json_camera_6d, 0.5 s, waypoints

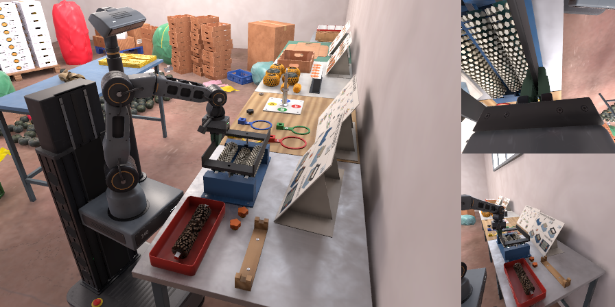R -57 -48 1283, -1 86 50, -96 -15 24, 6. Base. Camera 757, -1 -86 -51
{"arm": {"position": [-0.057, -0.048, 1.283], "rotation": [-0.285, 0.483, -0.828, -0.959, -0.148, 0.244], "gripper": 0.006}, "base": [0.000, 0.000, 0.000]}

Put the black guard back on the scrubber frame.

{"arm": {"position": [-0.055, -0.045, 1.286], "rotation": [-0.285, 0.484, -0.827, -0.958, -0.133, 0.252], "gripper": 0.000}, "base": [0.000, 0.000, 0.000]}
